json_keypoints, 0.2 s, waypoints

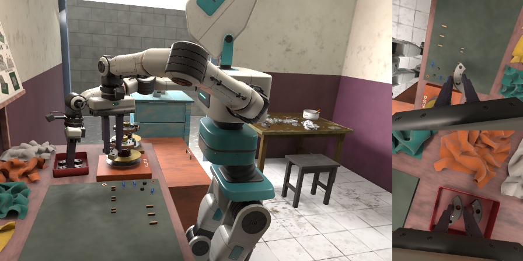R 651 -68 870, 12 4 -99, 28 -96 0, 33. L 465 168 1028, 0 0 -100, 89 46 0, 28. Base. Camera 389 1071 1368, -20 -94 -29, -98 19 7
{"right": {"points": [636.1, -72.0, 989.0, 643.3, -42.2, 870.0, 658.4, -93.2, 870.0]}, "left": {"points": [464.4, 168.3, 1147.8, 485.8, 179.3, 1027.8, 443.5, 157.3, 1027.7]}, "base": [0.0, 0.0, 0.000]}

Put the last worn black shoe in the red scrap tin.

{"right": {"points": [635.3, -71.7, 986.3, 641.3, -37.3, 867.3, 659.2, -97.6, 867.4]}, "left": {"points": [464.6, 168.3, 1148.4, 473.7, 172.9, 1028.4, 456.0, 163.7, 1028.3]}}
